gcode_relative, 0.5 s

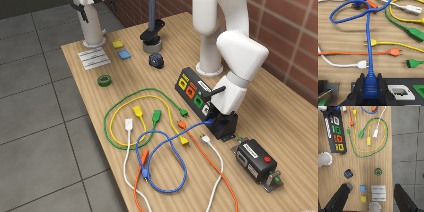R 389 31 365, 0 13 -99, 73 -68 -9, 89. L 425 465 74, 39 -30 -87, -62 -79 0, 27. Camera 1080 622 761, -63 -36 -69, -44 89 -6

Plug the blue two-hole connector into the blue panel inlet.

T2 G91 G1 X0.1 Y-0.1 Z0.0 A0.1 B0.2 C0.1 S60.0
